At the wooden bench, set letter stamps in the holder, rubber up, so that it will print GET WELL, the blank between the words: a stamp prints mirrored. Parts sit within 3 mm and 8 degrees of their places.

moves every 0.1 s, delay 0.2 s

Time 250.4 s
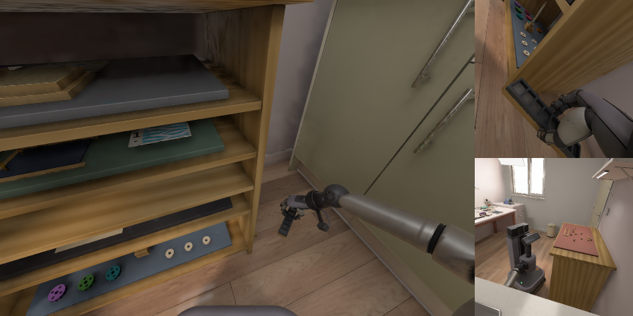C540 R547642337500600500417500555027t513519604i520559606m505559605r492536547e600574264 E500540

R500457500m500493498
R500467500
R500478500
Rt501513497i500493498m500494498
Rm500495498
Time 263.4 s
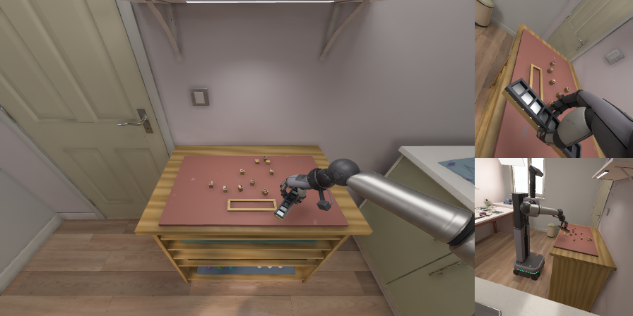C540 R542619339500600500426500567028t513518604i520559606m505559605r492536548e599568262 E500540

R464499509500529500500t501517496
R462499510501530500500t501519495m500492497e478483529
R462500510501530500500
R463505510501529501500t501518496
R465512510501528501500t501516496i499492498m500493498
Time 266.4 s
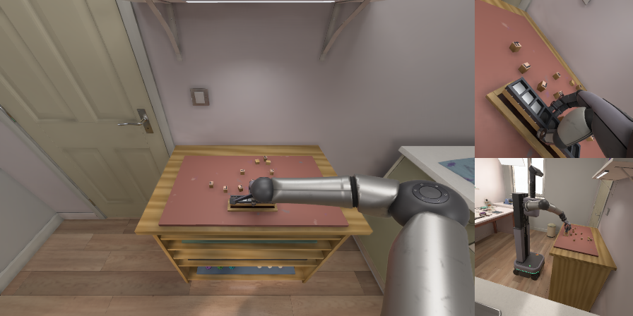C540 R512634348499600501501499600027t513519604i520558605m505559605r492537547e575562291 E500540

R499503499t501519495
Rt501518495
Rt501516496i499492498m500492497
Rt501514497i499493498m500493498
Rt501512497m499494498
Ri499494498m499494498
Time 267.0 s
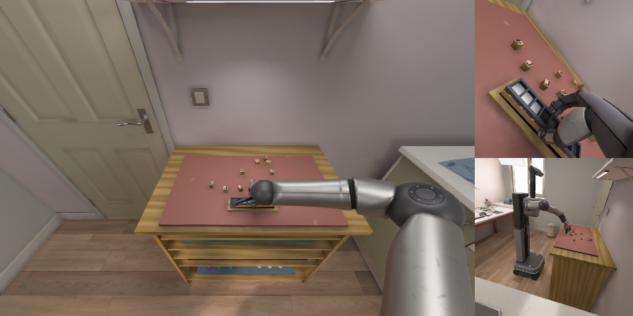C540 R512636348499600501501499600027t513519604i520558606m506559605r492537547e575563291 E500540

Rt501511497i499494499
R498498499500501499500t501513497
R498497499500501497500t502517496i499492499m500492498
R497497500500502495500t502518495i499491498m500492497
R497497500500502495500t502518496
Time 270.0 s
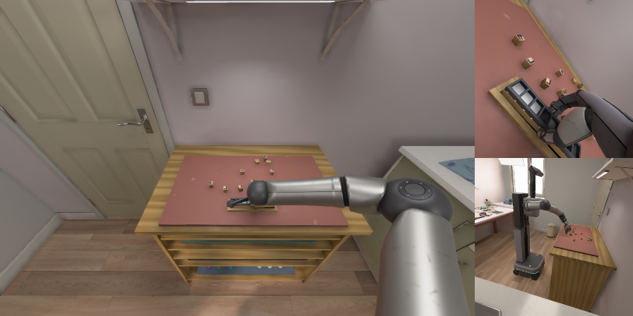C540 R511637348504600501502499600027t513519605i520558605m506559605r492537547e572562293 E500540

R500501499500500502500t501513497
R500501500501500502500
R499501500501500502500t501512498m500494498
hold
R499499499
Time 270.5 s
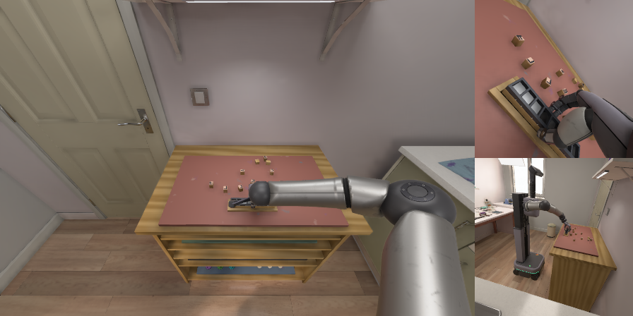C540 R512637348502600501502499600027t513519604i519559606m505559605r492537547e573563293 E500540

Rt501511498i500494499
Rt501510498i500495499m500495498
Rt501509498m500496498
Rt500508498i500496499
R499500499m500497499r500499501
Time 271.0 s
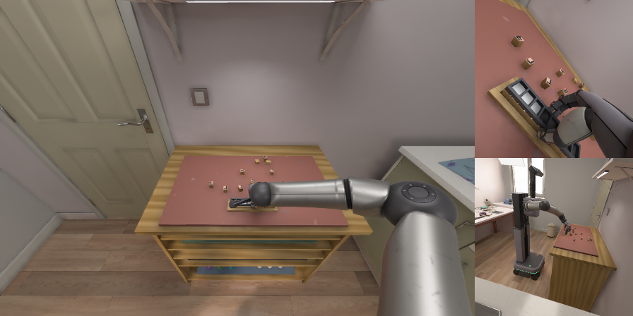C540 R512638348500600501502499600028t513519605i520559606m505559605r492537547e573564292 E500540

R499501499t501510498i499495499m500496499
R499502499t501514497i499494498m500494498
R499502499t501516496i499492498m500492498
R499502499r500500499
Rt502517496
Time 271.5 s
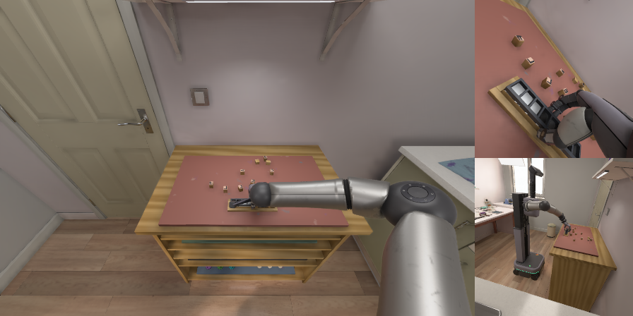C540 R512638348500600501502499600028t513518605i520558606m505559605r492536548e573564292 E500540

Rm499492497
Rt502516496
Rt501515496m499493497
Rm500493498
Rt501514497
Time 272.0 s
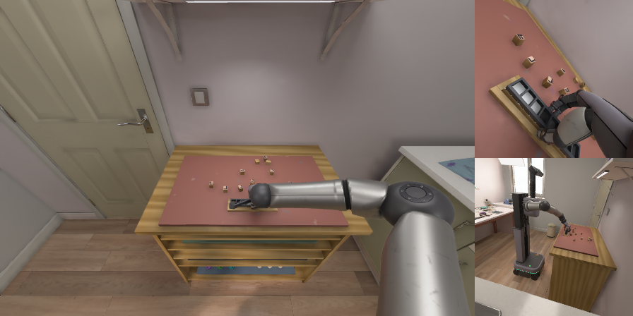C540 R512639348500600501502499600027t513519604i520558605m505558605r492536547e573564293 E500540

Rt501515497
R499500499t501511498i499494499m500495498
Rt500504499i500498499m500498499
Rt500499500i500501500m500501500
Rt500498500i500502500m500502500
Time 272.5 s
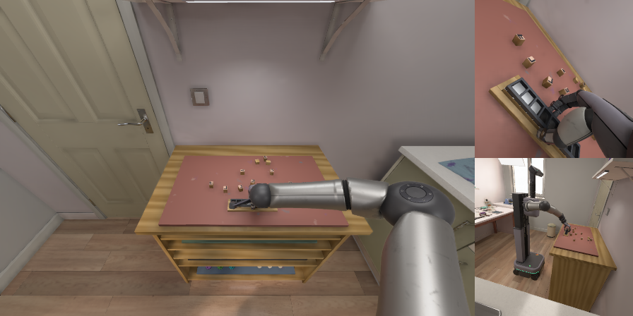C540 R512639348500600501502499600028t513518605i520558605m506559605r492536547e573564293 E500540

Rt500497500i500503500m500503500
Rt500496500i500504500m500504500
R499497499t500488500i500511500m500511500r500499504
R499489499t500490500
R499478500t500494500r500500506
R499466500r500499505
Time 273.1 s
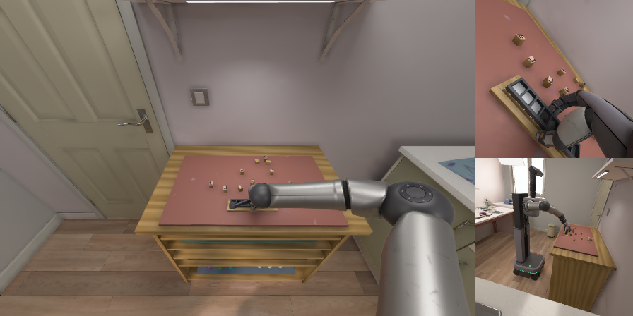C540 R512639348500600501502499600039t513513605i520565606m506565605r492535547e573564293 E500540

R500458499r500499504
R499458499e506483490
R499464499r500500501
R499477499
hold
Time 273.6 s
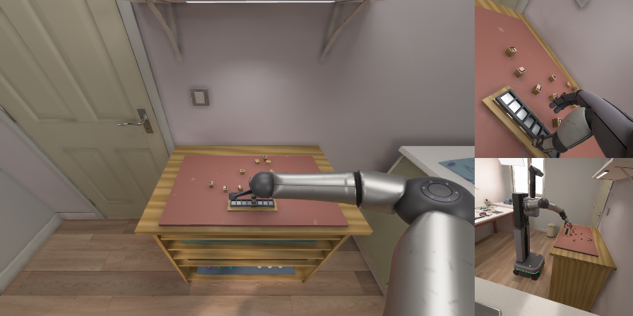C540 R512626348500600502502498600052t513507605i520571605m506572605r492534555e575558290 E500540

hold
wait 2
Ri500501500m500499500
Rt500496500i498505500m499491498
Rt500490500i496512500m498472483
Rt500485499i495515499m499467467
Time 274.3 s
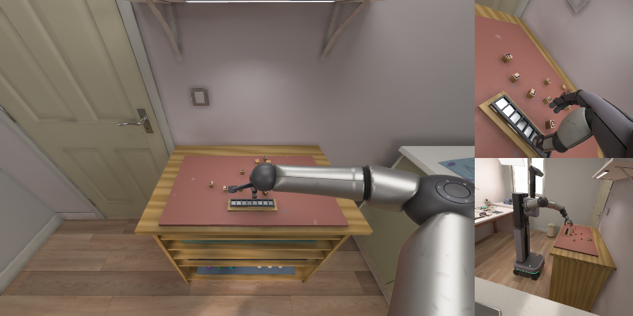C540 R512620348500600501502499600052t513507605i520572605m506572605r492534555e575556288 E500540

Rt500486498i494512498m501476463
Rm501491474
Rt500496499m501499489
Rm500500495
hold
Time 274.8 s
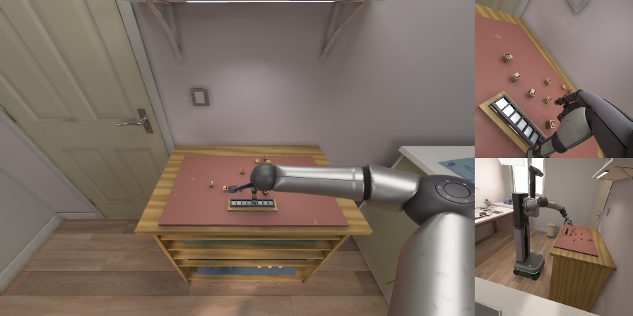C540 R512620348500600501502499600059t513491603i513588604m505537567r492534555e575556288 E500540

hold
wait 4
R507499500499498505500t500512502i500493501
R516499500498496510500t500517502i500488501
R529499500497493518500t500516501i500488500
R538499500497491524500t500510500i500493499
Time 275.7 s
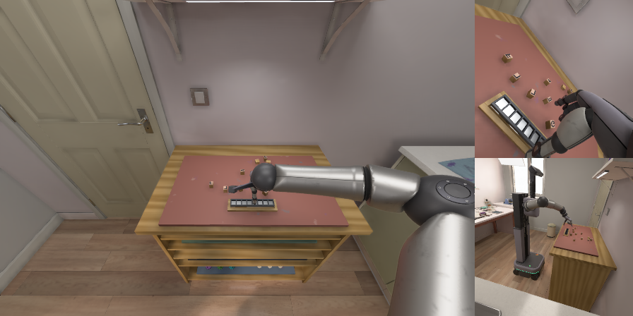C540 R512620348499600501502499600057t513491603i513586605m505537562r492534555e576556288 E500540

R546499500496490529500t500503499i500500499
R549499501496490531500t500503500i500499500
R549498502497490531500t500507500i500493500m500500499
R546498503498491529500t500501500i500497500m500499500
R539498503499492524500t500505500i500494500
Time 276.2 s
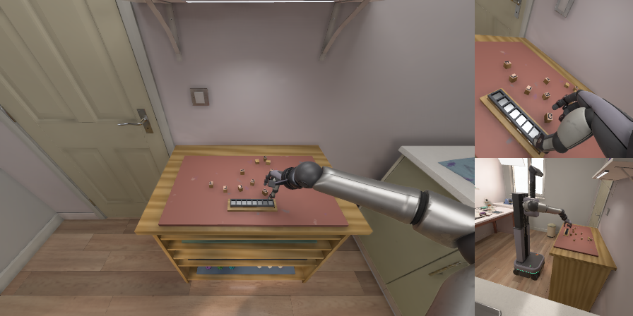C540 R527620348466594493489504599036t513508604i513574605m505537562r492534555e594565272 E500540

R529498502499494519500t500497500i500501500m500500501
R516498501
R507499500500498506500
R501499499500499502500
hold
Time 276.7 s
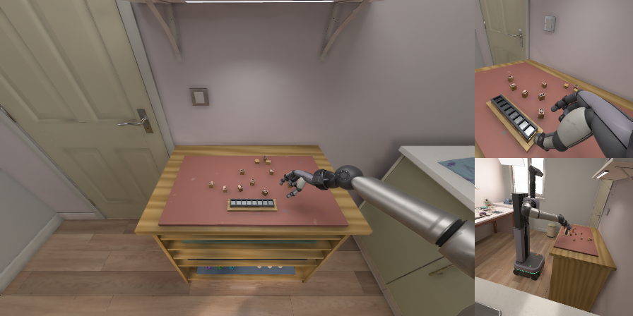C540 R541619349439578486478501598031t513510605i513570605m505537563r492534555e599575263 E500540

hold
hold
B502498497
B507492487
B514484472
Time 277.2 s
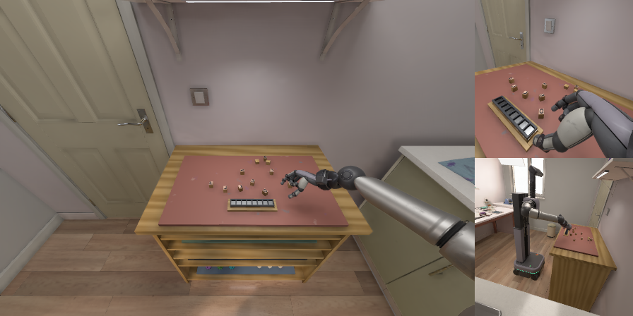C540 R542619348437576485477500597033t513508605i513570605m505537563r492534555e600575263 E500540

B521476458
B526469447
B530463438
B533460431
B535458428
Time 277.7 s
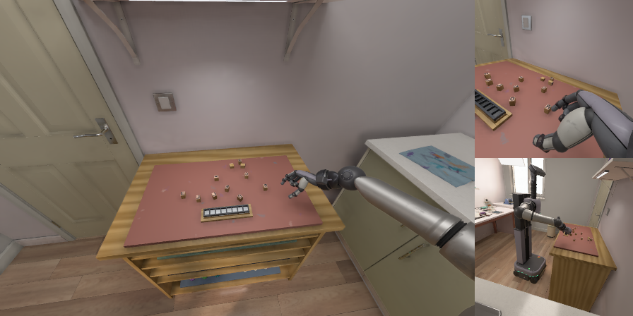C540 R542619348437577485477500597033t513508605i513570605m505537563r492534555e597575264 E500540

B534458429
B533460432
B530464438
B525469447
B519476459
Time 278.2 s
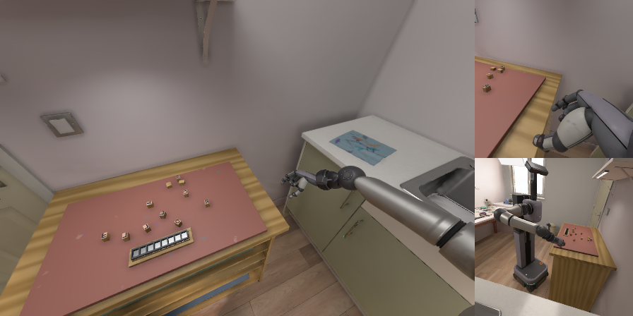C540 R542620348437576485477500597033t513508605i513570605m505537563r492534555e596575263 E500540

B514484472
B507493487
hold
hold
hold
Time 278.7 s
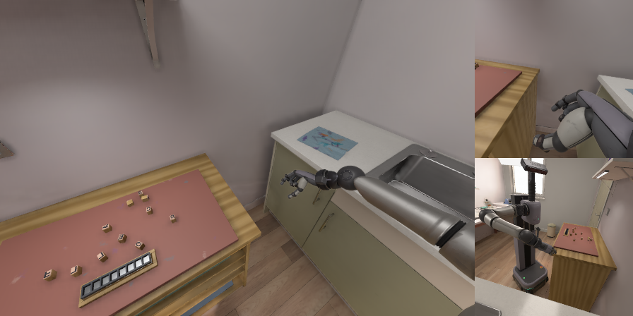C540 R541620348437576485477500597033t513508605i513570605m505537563r492534555e599575263 E500540

hold
hold
hold
hold
hold
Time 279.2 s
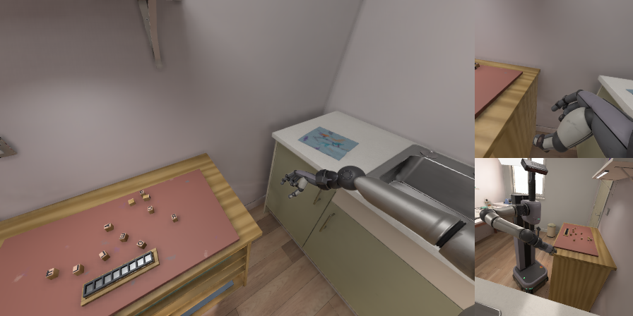C540 R542619348437576485477500597033t513508605i513570605m505537563r492534555e600575263 E500540

R499501499
R499504500e500504500
R499508500e500509500
R499512500e500514500
R499517499e500519499
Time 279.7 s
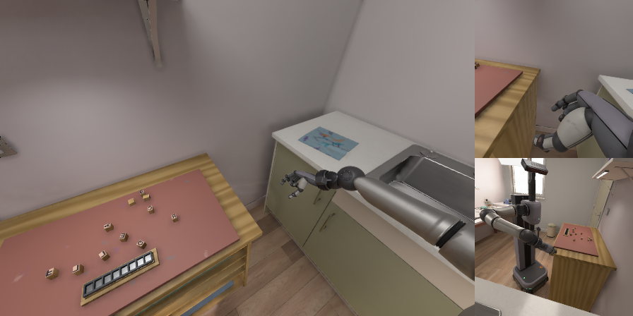C540 R542620348437576485477500597033t513508605i513570605m505537563r492534555e600575263 E500540

R499522499e500523499
R499526499e500528499
R499530500e500530500
R499534500e500532501
R499533500e500530501
